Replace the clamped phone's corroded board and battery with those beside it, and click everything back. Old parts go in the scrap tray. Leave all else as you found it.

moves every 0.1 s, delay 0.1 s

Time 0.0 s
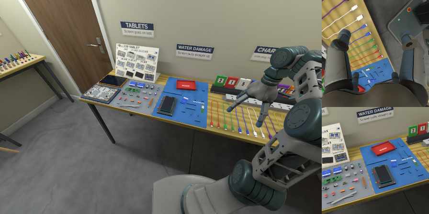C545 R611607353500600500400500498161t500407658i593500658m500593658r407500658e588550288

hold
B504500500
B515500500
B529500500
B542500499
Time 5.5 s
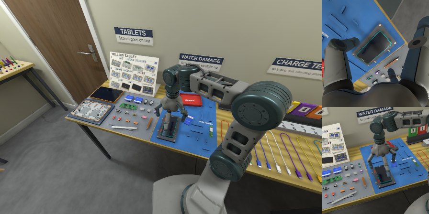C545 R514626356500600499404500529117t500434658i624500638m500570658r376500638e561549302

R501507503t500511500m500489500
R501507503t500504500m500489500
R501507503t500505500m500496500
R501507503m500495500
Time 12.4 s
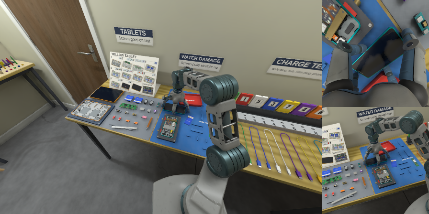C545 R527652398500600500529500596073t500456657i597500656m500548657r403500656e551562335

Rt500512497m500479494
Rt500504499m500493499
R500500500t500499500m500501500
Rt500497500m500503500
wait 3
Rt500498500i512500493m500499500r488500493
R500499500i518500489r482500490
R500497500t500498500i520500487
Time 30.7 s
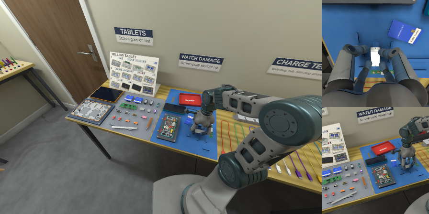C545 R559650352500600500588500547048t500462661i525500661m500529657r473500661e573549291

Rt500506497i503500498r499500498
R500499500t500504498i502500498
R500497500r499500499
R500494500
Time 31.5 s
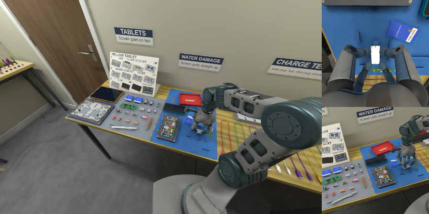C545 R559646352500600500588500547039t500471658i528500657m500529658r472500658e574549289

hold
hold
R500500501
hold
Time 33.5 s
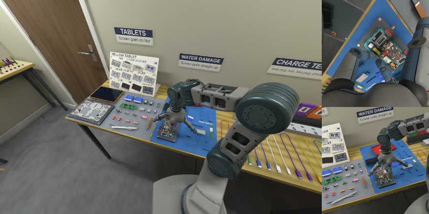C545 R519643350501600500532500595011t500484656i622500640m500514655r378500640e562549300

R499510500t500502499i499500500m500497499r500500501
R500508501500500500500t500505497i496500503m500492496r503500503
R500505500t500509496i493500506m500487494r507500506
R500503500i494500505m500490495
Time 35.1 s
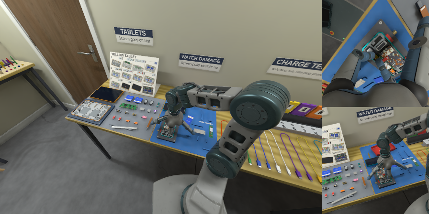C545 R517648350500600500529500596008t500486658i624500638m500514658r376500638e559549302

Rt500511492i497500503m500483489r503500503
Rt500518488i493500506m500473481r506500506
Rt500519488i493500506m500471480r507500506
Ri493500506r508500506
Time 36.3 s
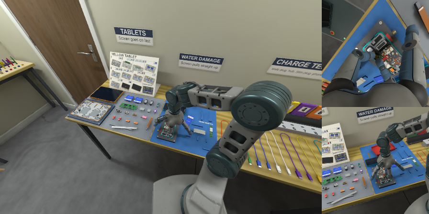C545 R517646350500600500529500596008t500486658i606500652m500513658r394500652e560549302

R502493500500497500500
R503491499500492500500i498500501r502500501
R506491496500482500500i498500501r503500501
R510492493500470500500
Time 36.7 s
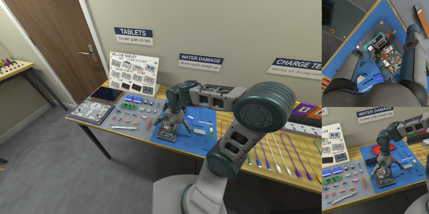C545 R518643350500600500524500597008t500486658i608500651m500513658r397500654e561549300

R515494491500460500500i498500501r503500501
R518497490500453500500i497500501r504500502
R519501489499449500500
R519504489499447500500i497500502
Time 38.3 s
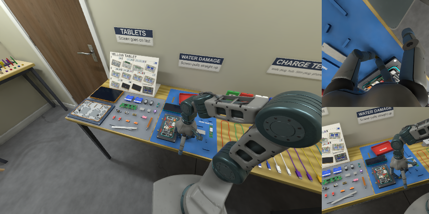C545 R534652340500600500404500529008t500486658i597500656m500513658r403500656e570549292

R500499500t500510494i513500493m500485490r487500493
Rt500501498i519500488m500498497r479500487
Rt500498500i518500488m500502499
R500498500t500497501i514500490m500502500r487500491
R500494501500501500500t500497501i511500492r492500493
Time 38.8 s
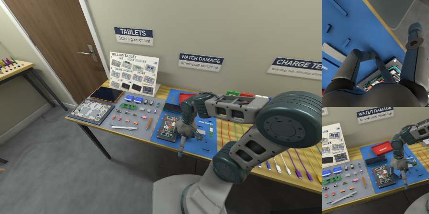C545 R534652340501600500404501529009t500486657i613500647m500514657r385500646e570549292

R499486504500505500500t500499500r494500494
R497480508500512500500
R494479516500524500500
R492482523500535500500
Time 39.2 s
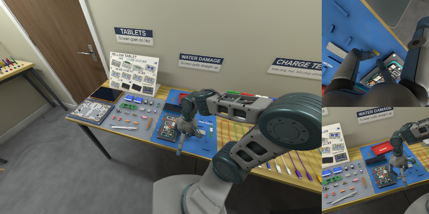C545 R533647342500600500407500538013t500484657i623500639m500516657r377500639e571549290

R490487530500544500500r499500499e488501521
R488490534500550500500
R489495535500552500500
R487500535501552500500
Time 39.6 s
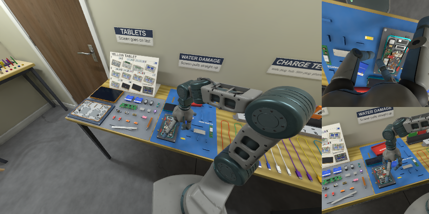C545 R529640354500600500446501584013t500484657i624500639m500516657r376500638e566549299

R489504531501548500500
R491507527501541500500
R494510520500529500500
R496512512500518500500
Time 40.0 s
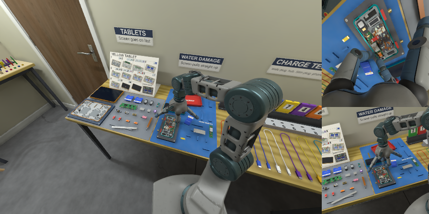C545 R524642367500600500513500599013t500484657i624500639m500516657r376500638e558551310

R499511505501508500500
R499510501
R500508499
R500506500
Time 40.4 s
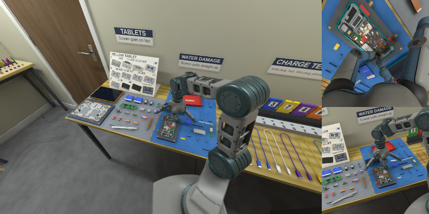C545 R523646371501600500529500596013t500484657i624500639m500516657r376500638e556552314

hold
hold
hold
Rt500505500m500497501
hold
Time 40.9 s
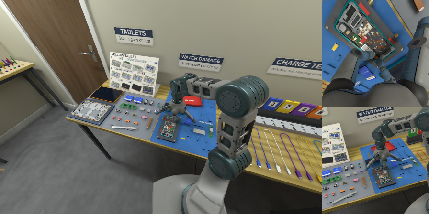C545 R524648371500600500529500596012t500484657i624500639m500515657r376500638e556552314

Rt500505500m500496501
Rt500505500m500496500
Rt500505500m500496500
Rt500499500m500495500
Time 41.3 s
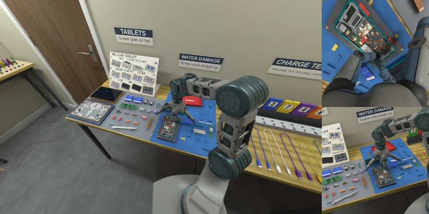C545 R523648371500600500529500596001t500490658i624500639m500510657r376500638e556552314

Rt500505497m500493496r501500501
R500501500t500511493i497500503m500483489r504500503
R500500499t500518489i493500506m500475482r507500506
R500498500t500518489i493500506m500474482r507500506
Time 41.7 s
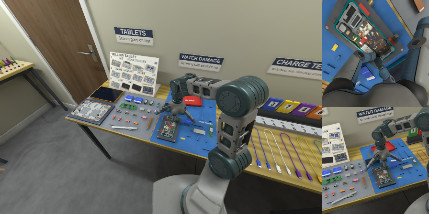C545 R523648371500600500529500596000t500490658i622500640m500510658r378500640e556552314

R500497500i493500506r507500505
R500496500i493500505r507500505
R500497500i493500505r507500505
R500497500i493500505r507500505
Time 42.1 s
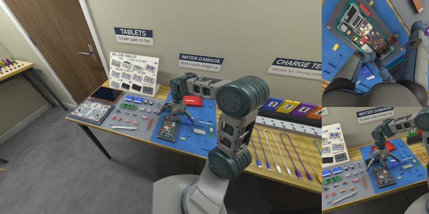C545 R523647371500600500529500596000t500490658i614500647m500510658r387500647e556552314

R500496500i493500505r507500505
R500494500i494500504r507500504
R501492498500498500500i498500501r506500504
R502489494500492500500
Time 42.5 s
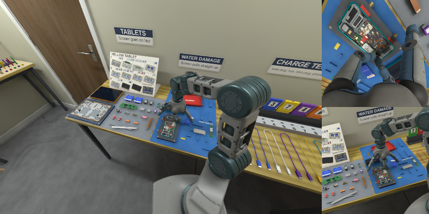C545 R523645370500600500529500596000t500490658i606500652m500510658r395500652e556552313

R504488486500482500500i500500499r504500502
R505490477500471500500i497500501r500500499
R508493468499460500500i495500502r499500499
R510496462499452500500i493500504r502500501
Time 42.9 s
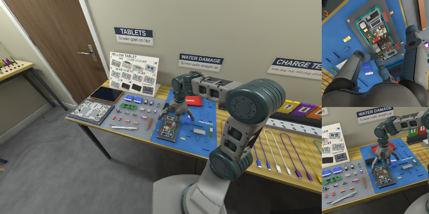C545 R525640363500600500496500600000t500490658i605500652m500510658r398500654e560550307

R510500460499448500500i493500503r505500502
R510504459499447500500
R510508462499450500500
R509512465499456500500
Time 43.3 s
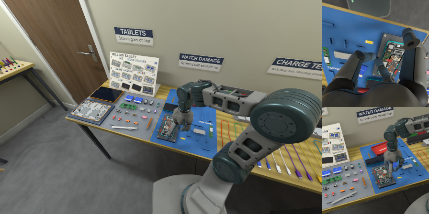C545 R529641346500600500428500570000t500490658i597500656m500510658r402500655e568549294

R507516473499465500500
R504520482499476500500
R502519491500487500500
R501515496
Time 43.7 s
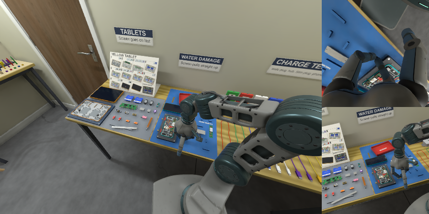C545 R532648336500600500405500531000t500490658i597500656m500510658r403500656e574549288

R500510499
R500506500
R500504500
hold
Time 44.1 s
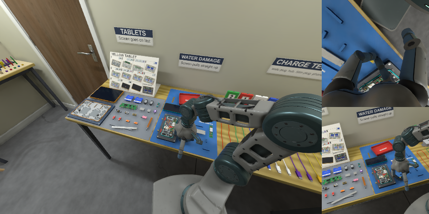C545 R532652335500600500404500529000t500490658i597500656m500510658r403500656e572549289

hold
hold
Rt500516490i503500499m500477484r497500499
R500499501t500507495i514500493m500488492r489500494
Rt500497499i522500487m500502498r480500488
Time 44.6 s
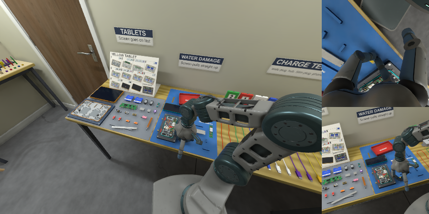C545 R532652335500600500404500529000t500490657i598500655m500510658r401500655e572549290

R500500500t500492501i519500488m500507500
Rt500492501i514500490m500508500r486500490
Ri509500492m500507501r489500491
Rt500499500
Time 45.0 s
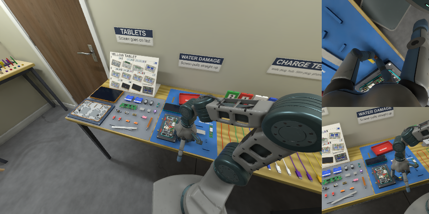C545 R532652335500600500404500529014t500483658i619500642m500516657r382500643e572549290

Rm500501500
hold
hold
R500498500
R500496500
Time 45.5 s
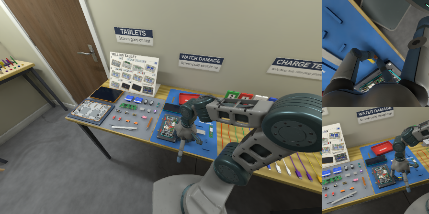C545 R532652335500600500404500529016t500483657i624500638m500517657r376500638e572549290

R498489503
R494478508
R487474518
R479477529
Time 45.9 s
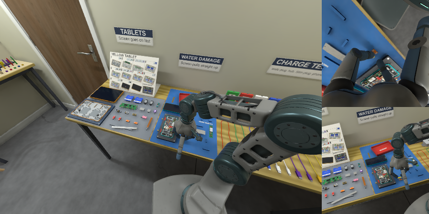C545 R530646338500600500404500529016t500483657i624500638m500517657r376500638e573549289

R473487537
R471497540
R476505534500500500500e475506532
R484511523
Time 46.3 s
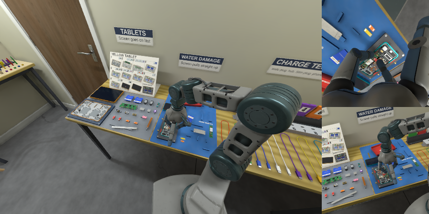C545 R519641353500600499404501529016t500483657i624500638m500517657r376500638e563549300

R492514511
R496513505
R499510501
R501507500
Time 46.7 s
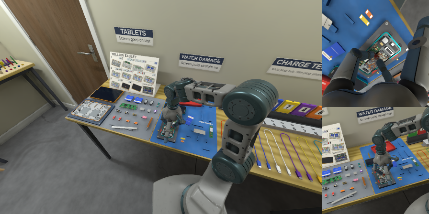C545 R516646358500600500404501529015t500483657i624500638m500517657r376500638e558551307

R500504500
hold
hold
hold
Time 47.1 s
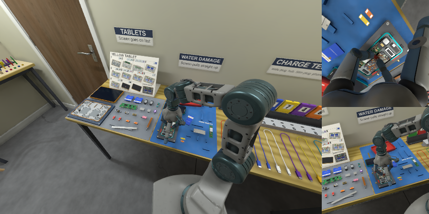C545 R516648358500600500404500529015t500483657i624500638m500517657r376500638e557551308

Rt500505500m500496500
hold
Rt500505500m500496500
Rt500505500m500496500
Rt500501500m500496500
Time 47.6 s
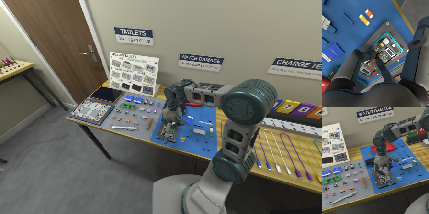C545 R516648358500600500404500529008t500488658i624500638m500514657r376500638e557551308

Rt500502499m500499499
Rt500509495i499500501m500488493r503500503
Rt500516490i495500504m500478486r507500506
Rt500521487i493500506m500471480
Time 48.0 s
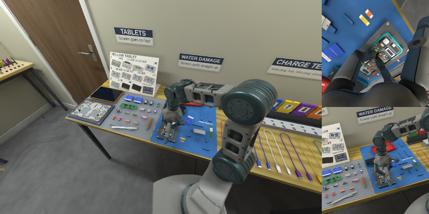C545 R516648358500600500404500529007t500488658i624500638m500513658r376500638e557551308

Ri493500506r507500505
Ri493500505r507500505
R499499500t500520487i493500505r507500505
R499498500i493500505r507500505
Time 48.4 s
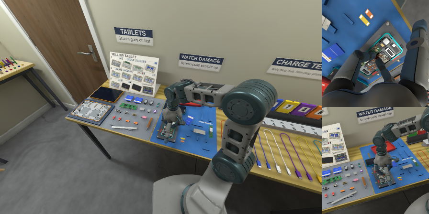C545 R516648358500600500404500529006t500488658i616500645m500513657r385500645e557551308

R499496500i493500505r507500505
R499495500i493500505r507500504
R500496500i493500504r507500504
R501498500i496500502r508500504
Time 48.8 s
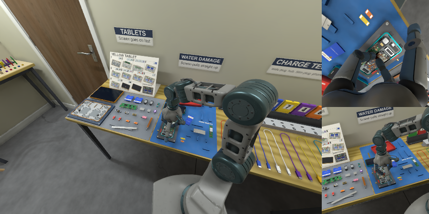C545 R516647358500600500404500529006t500488657i608500651m500514658r393500651e557551307

R501496500r508500504
R501493499i497500501
R504490497i496500502
R510488493i495500502
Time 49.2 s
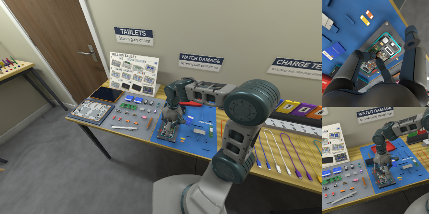C545 R516645358500600500404500529007t500489657i603500653m500514658r401500655e558551306

R520488485
R530491478
R538496473
R541502470
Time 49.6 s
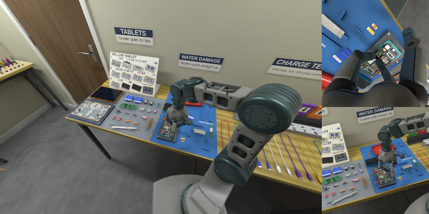C545 R524640352500600500404500529007t500489657i598500655m500514658r402500656e565549298

R539509471
R534515475
R524519482
R514521489
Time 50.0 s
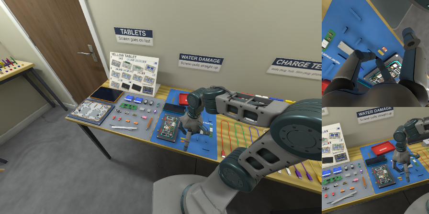C545 R540643340500600500404500529007t500489657i598500655m500514658r402500656e576549284

R506518495
R502513499
R501508500
R500506500
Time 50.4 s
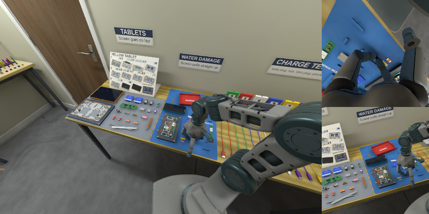C545 R544651337500600500404500529007t500489657i598500655m500514658r402500656e576549284

hold
hold
hold
Rt500518489i502500499m500473482r498500499
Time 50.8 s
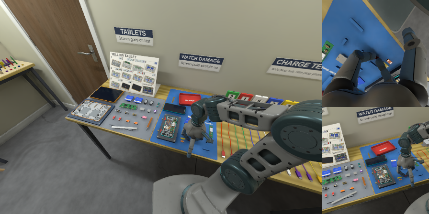C545 R544652337500600500404500529007t500489657i598500655m500514658r402500656e576548285

Rt500509494i511500494m500484490r488500494
R500499500t500499499i520500488m500497498r481500489
Rt500495501i519500488m500502500r480500487
Rt500495501i514500490r486500490
Ri510500492r490500491
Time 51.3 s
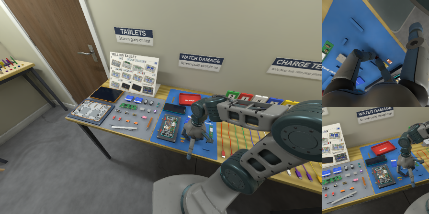C545 R544652337500600500404500529007t500487657i611500648m500513657r389500649e576548285

Rt500499500
hold
R500499500
R500496500
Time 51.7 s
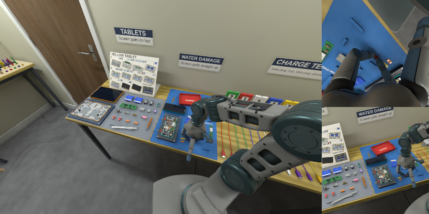C545 R544652337500600500404500529013t500483658i624500638m500516658r377500639e576548285

R496489501
R489478502
R476474505
R461477508
